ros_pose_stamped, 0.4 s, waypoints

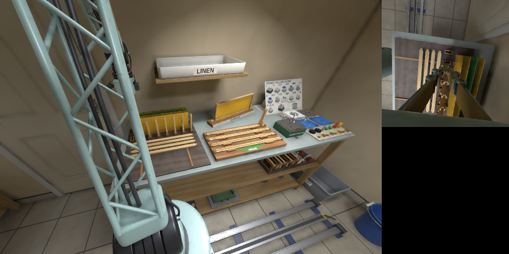R 102 -601 207, 0 -1 -100, -2 -100 1, 21. Base. Head -106 37. Camera -43 126 629, -22 -77 -60, -96 27 0
pose: {position: {x: 0.1021, y: -0.6009, z: 0.2066}, orientation: {x: 1.000, y: -0.011, z: 0.001, w: 0.004}}
gripper: {position: 0.0208}
base: {forward: 0.0000, left: 0.0000, turn_left: 0.000}
head: {pan: -1.846, tilt: 0.647}

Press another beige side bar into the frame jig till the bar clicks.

pose: {position: {x: -0.0051, y: -0.5041, z: 0.2138}, orientation: {x: 1.000, y: -0.011, z: 0.001, w: 0.002}}
gripper: {position: 0.0100}
base: {forward: -0.0002, left: 0.0000, turn_left: 0.000}
